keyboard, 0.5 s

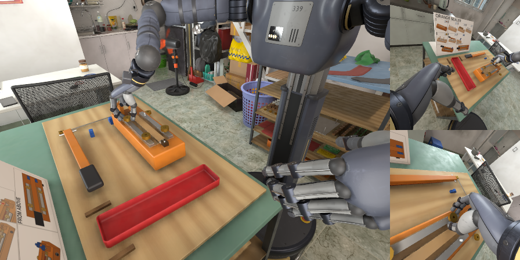R -246 343 629, 0 100 -1, -97 0 23, 28, tips 15 25 125, 24 68 125, 6 68 125, -10 40 66, -21 39 59. L 147 186 213, -19 57 80, 92 -18 34, 96, tips 15 12 123, 21 -106 124, 4 -106 125, -13 -107 122, -28 -104 102. Base. Camera 441, -2 54 84, 100 3 0

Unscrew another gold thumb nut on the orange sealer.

R> d1 e50 thumb 0 0 -1
